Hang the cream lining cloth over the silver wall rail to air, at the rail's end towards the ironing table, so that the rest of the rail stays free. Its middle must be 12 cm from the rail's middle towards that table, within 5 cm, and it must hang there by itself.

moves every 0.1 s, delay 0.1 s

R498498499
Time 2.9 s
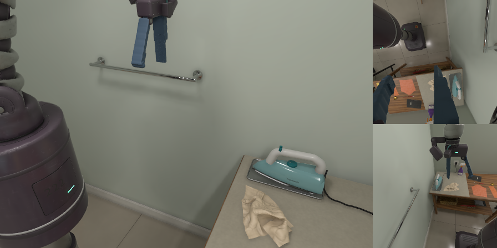C531 R480565459500600500542499591116e437458430

R501503498500500499500
R506510496501499498496
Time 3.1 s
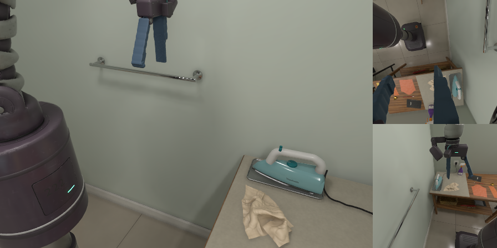C531 R480565459501600500542499591116e437458430

R513519494503499495500
R520528492505498492500
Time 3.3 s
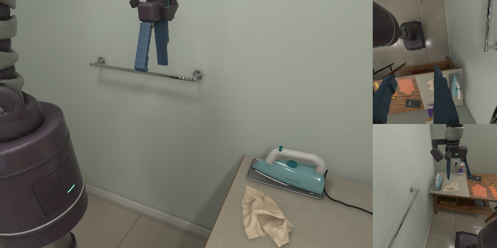C531 R482569458502600501541498591112e438459430

R524535489505497491500
R526539488505497489495
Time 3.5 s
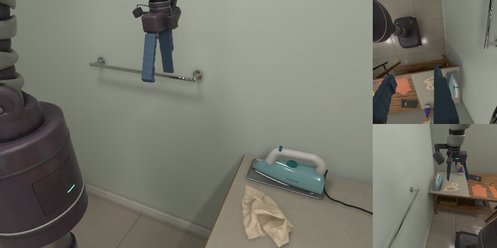C531 R487576456508600505539492592112e440462428

R528539488505497488500
R527539488504497488497
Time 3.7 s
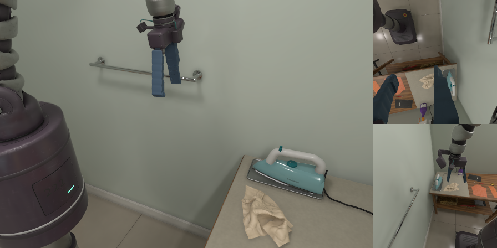C531 R493585454514599509536486592107e444466425

R527540487504497487500
R527539488503497487497
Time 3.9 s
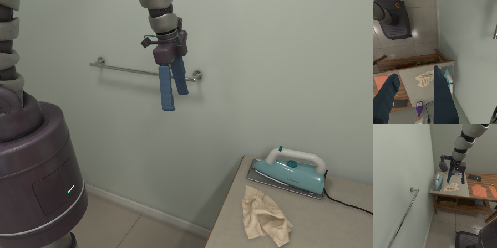C531 R500594451522597512533481593104e448471424

R527538487502497487500
R527539488502497486497
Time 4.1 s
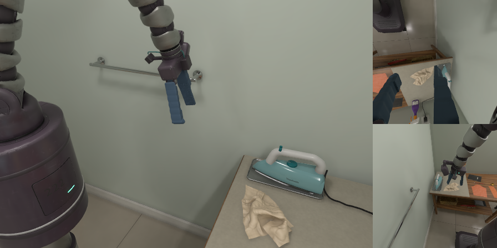C531 R506603449530594515529477593101e453477422

R526539488502496486500
R527538487501497486497
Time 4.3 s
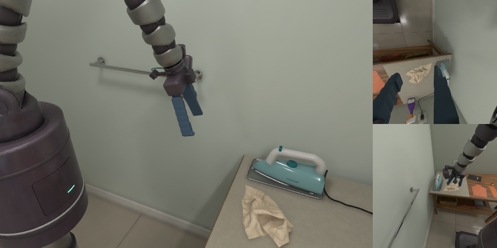C531 R514614446540590518522472593098e461489422

R527538487500497486500
R527538488500497486497
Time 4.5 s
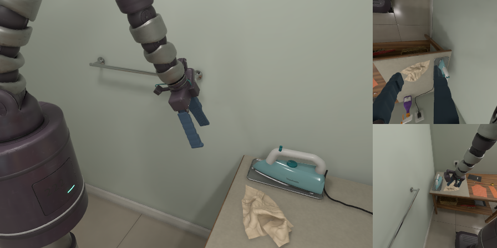C531 R519621444546587519519470594095e463494423

R526538487499497486500
R527539486498497485500
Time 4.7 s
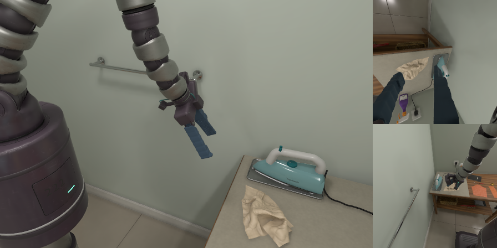C531 R525630441553583520513469594092e468504425

R527538487498498486500
R526539487497499487495
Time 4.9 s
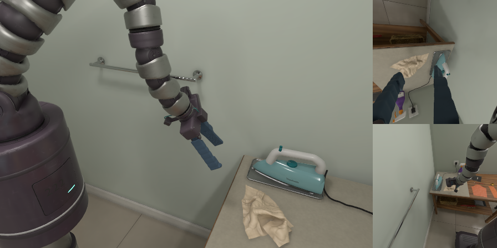C531 R533641438562576520507469595092e474523429

R527539486495499487500
R527537487494500487497e510563506
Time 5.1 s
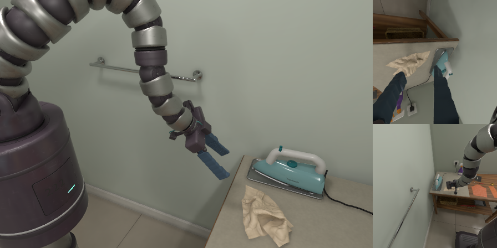C531 R538648436566573519504471596087e476530430

R526538487492502487500
R527540487490503488497e513560500
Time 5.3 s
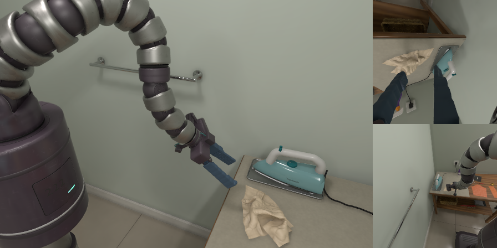C531 R544656433572568515502476597084e478542432

R526539488490504490500
R523536486490505492500
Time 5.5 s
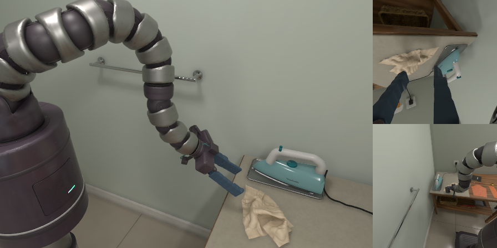C531 R550665431578562509503483598081e480555432

R519530488491505494500
R513519491494503496500
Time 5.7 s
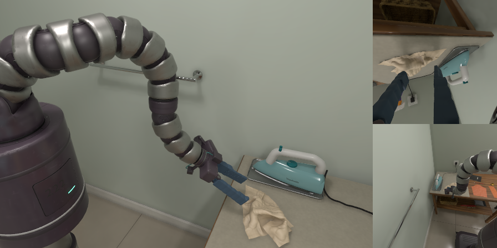C531 R556673428581558501506490599081e483567431

R506509494497502497500
R502502496
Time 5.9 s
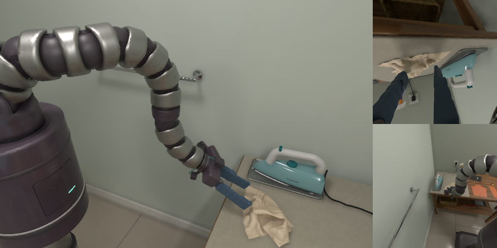C531 R558677426582557498507494600081e485573431

R499500499
hold
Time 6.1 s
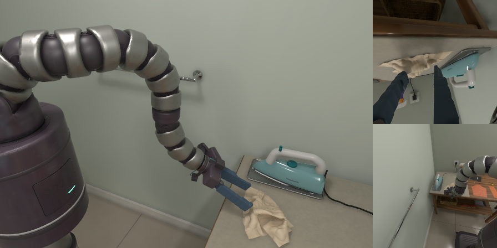C531 R559678426583556497508494599081e485575431

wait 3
R498497500
R497496500
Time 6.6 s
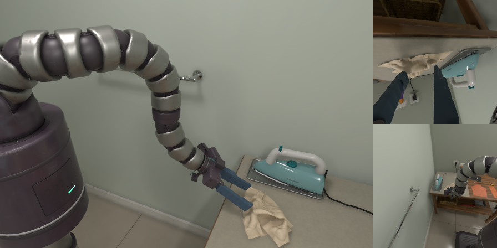C531 R559678426583556497508494599081e485575430

hold
R499498499499500500500
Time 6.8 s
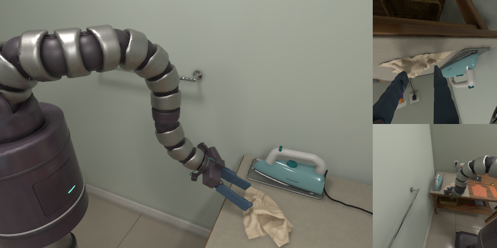C531 R558677426583556497508494599081e485575431

R499499499
R499499500
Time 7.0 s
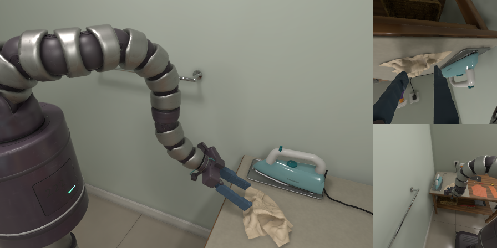C531 R558677426583556496508494600081e485575431

R501504498500500499500
R504510496
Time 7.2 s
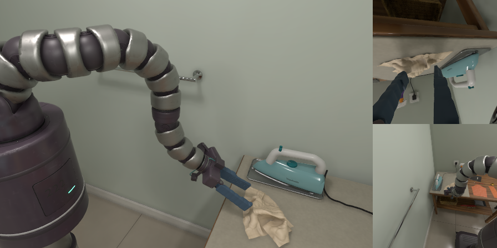C531 R559678426583556496508495600081e485576431

R507515495500500498500
R508515496501500497500
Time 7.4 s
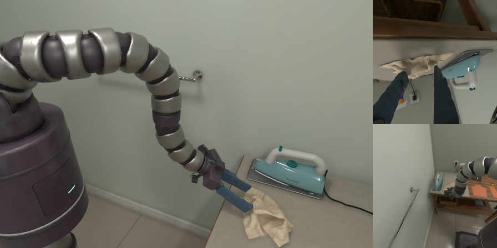C531 R559680425583555496508495600081e486578429

R505514496
R501512497500499499500
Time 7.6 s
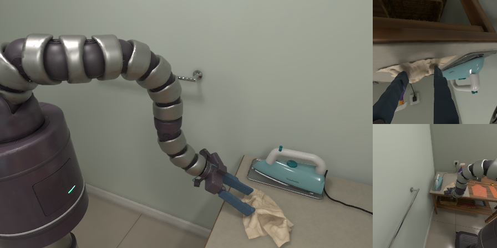C531 R562684424584554496508494599081e486583427

R501507499
R500505499
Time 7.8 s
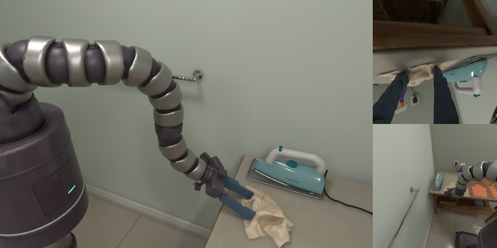C531 R562688424585553496508495600081e487588425

R498503499
hold
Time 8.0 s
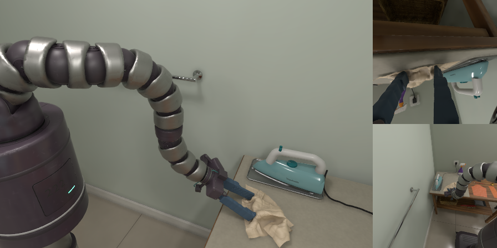C531 R562688424585552496508495600081e487588425

hold
hold
R497502495501500501487
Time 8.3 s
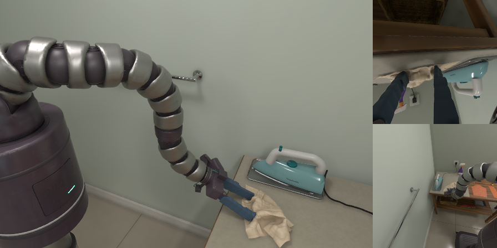C531 R562688424585552496507495600081e487589425

R497502490501500501474
R497502487
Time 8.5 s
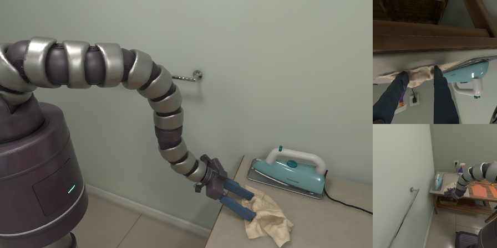C531 R562688423585553496508496600076e487588425

R497502488501500500473
R497502489502500500500
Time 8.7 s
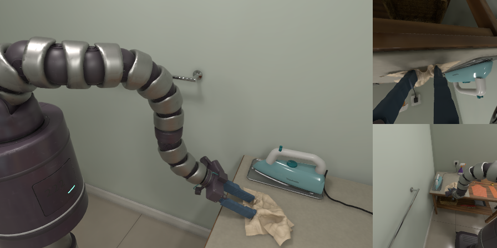C531 R562688420585553496508496600052e487588423

R497502488503500500485
R497502486503500500500
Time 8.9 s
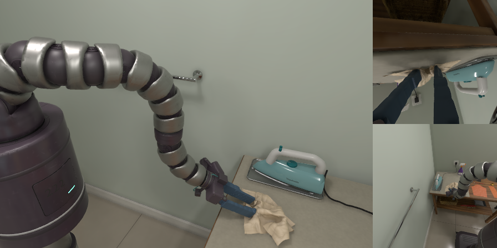C531 R562688418585552496507495600040e487588420

R497502485504500500487
R497502485506501501500
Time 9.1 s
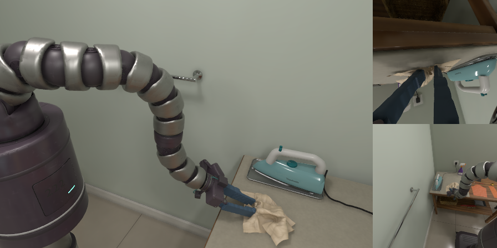C531 R562688415585552498507491599021e488589415

R496502487507501501492
R496502489507500500500
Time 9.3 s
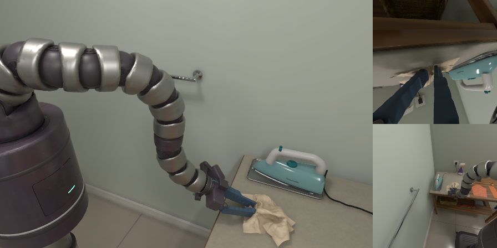C531 R562688412585552501508486599012e489588411

R496502489506500500488
R496502488
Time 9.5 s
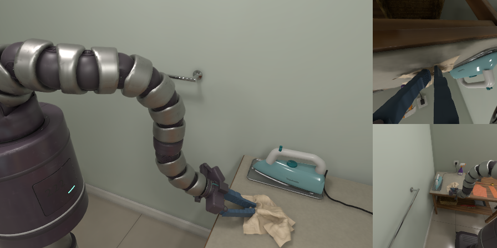C531 R562688410586551503508481598003e489589406

R496502488
hold
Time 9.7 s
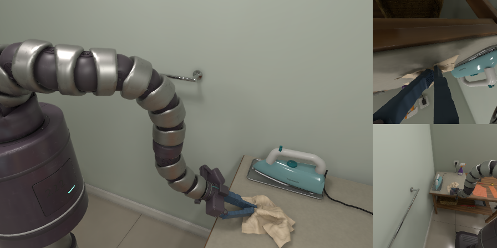C531 R561688408586551504507481598002e489589404

R497502496
hold
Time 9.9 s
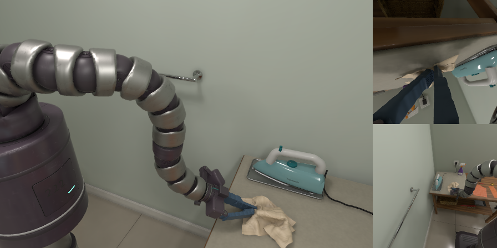C531 R561688408586551504507481598002e489589403

hold
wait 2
R498494497499500501500
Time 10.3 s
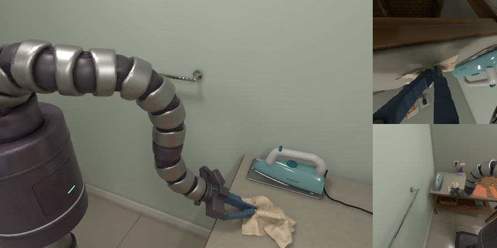C531 R561688408586551504507481598002e489589403

R499485497498499502500
R502471499498497503500
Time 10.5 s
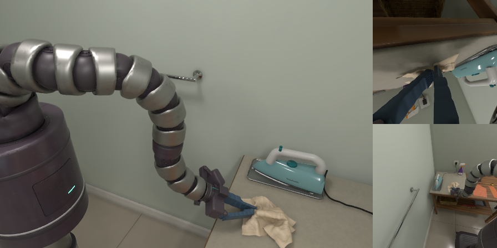C531 R561687407585552504507482598002e489588403

R504462500497496503500
R503458499496496503500
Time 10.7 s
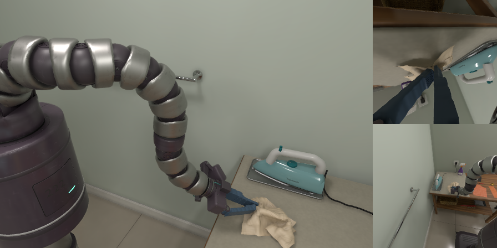C531 R562680407584554505505483598002e490581404

R503455500496496502500
R503453500496496502500
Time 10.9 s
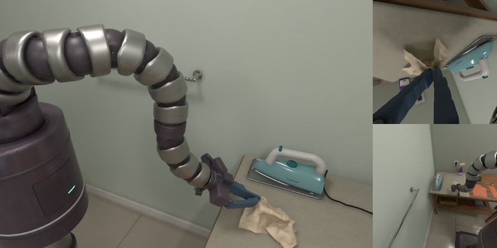C531 R562671407583556506502486599001e491571405

R500452501496496502500
R499450503496496501500
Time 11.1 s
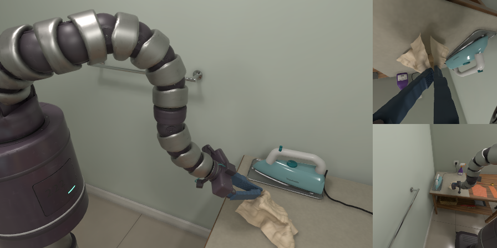C531 R563659407581558508498490599001e490555408

R498449503496497501500
R496450502496497500500
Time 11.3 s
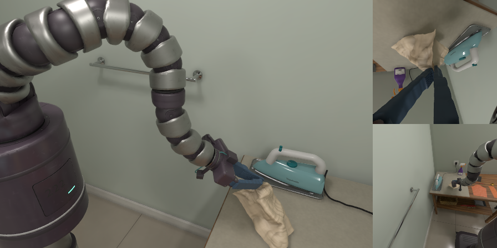C531 R562651408581558508496492600001e489550409

R496447504496497500500
R495450503496497500500
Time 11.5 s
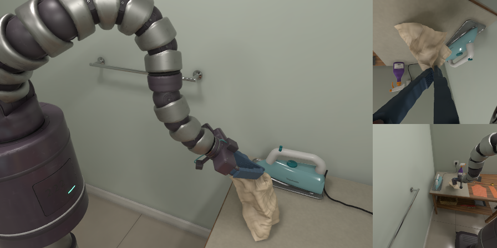C531 R562641409581559509493495600001e486540412

R495453503496497499500
R497464503497498499500
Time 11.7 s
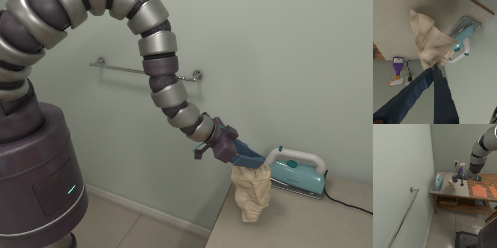C531 R561630409580559509491497600001e482530414

R498475502498499500500
R497488500
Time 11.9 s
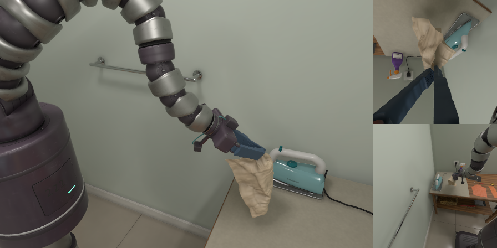C531 R561624410580559509489499599001e479524416

hold
R499497500
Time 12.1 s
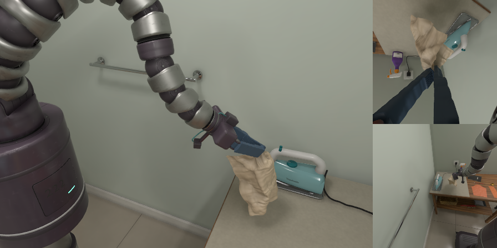C531 R560622410580559509489500599001e478521416

hold
hold
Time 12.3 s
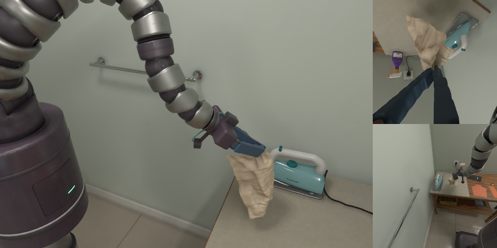C531 R560622410580559509489500599001e478521416

hold
hold
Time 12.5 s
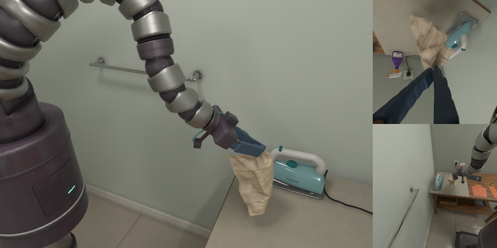C531 R560622410580559509489500599001e478521416

R498497498
hold
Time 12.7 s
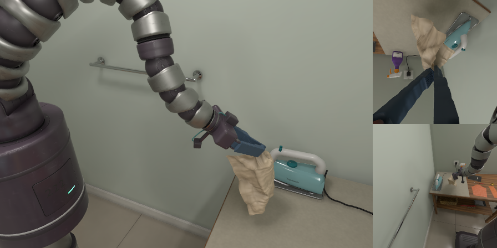C531 R560622410580559509489500599001e478521416

hold
R499498500
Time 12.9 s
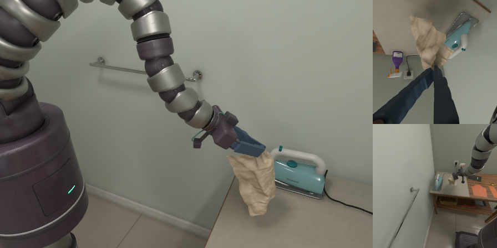C531 R560622410580559509489500599001e478521416

hold
hold
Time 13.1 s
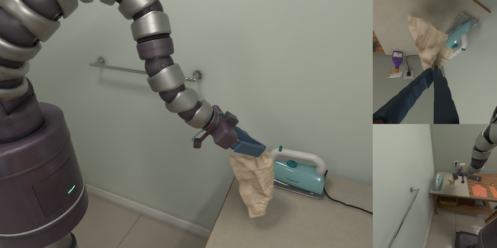C531 R560622410580559509489500599001e478521416

hold
hold
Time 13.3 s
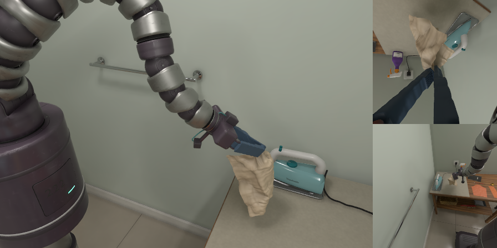C531 R560622410580559509489500599001e478521416

hold
hold
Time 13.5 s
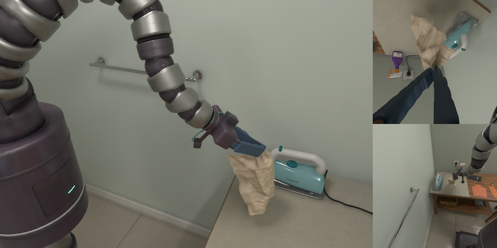C531 R560622410580559509489500599001e478521416

hold
hold
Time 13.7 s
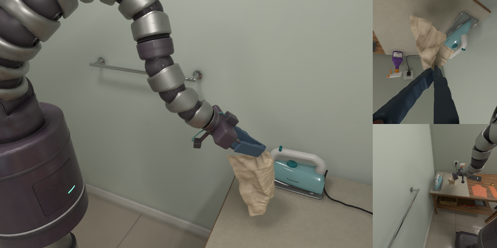C531 R560622410580559509489500599001e478521416

hold
hold
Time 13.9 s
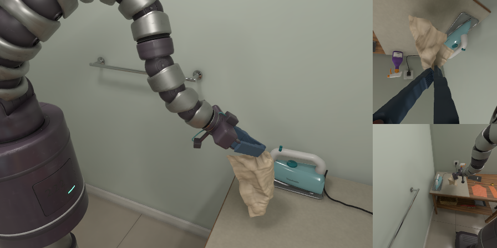C531 R560622410580559509489500599001e478521416

hold
hold
hold
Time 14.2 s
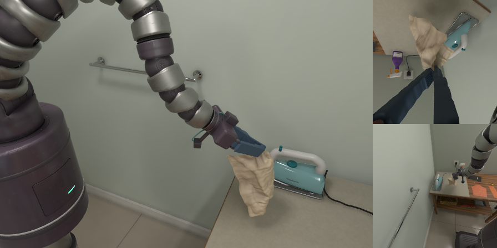C531 R560622410580559509489500599001e478521416

hold
hold
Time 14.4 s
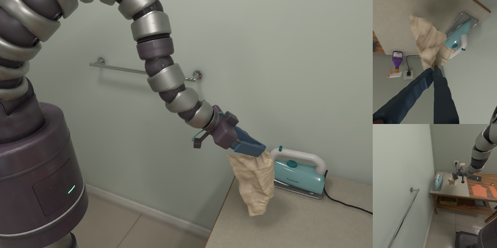C531 R560622410580559509489500599001e478521416

R496492506500498500500
R493484513500496499500
R489474523500493499500
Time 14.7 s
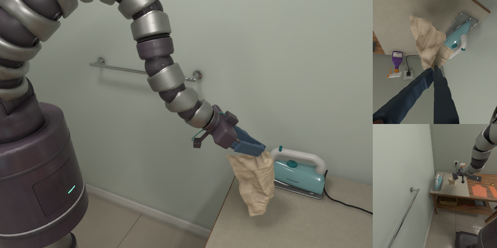C531 R560621411580559510488500599001e478520416

R487468531500491500500e486471505
R486464536500490500500e484467505
